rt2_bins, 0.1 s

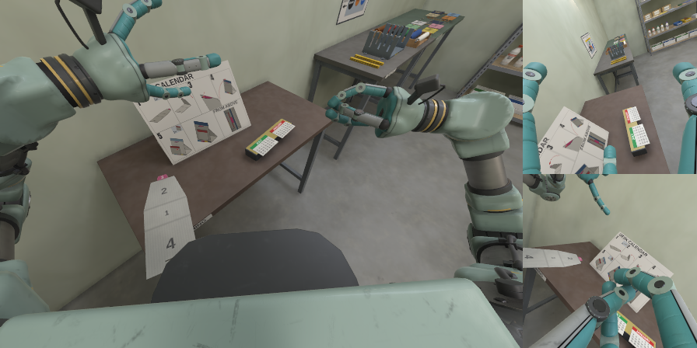R 418 -181 368, 32 94 -9, 95 -32 -2, 16, tips 0 24 137, 9 9 147, -10 5 147. L 467 108 460, 71 -70 -7, -69 -72 13, 142, tips 0 82 147, 71 -41 147, -71 -41 147. Base. Camera 99 -6 585, 60 -4 -80, -7 -100 0

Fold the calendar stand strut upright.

0 128 128 128 128 128 128 243 128 129 127 129 128 126 130 127 125 128 128 128 128 128 128 0 128 128 128 128 128 128 128 128 128 128 128 128
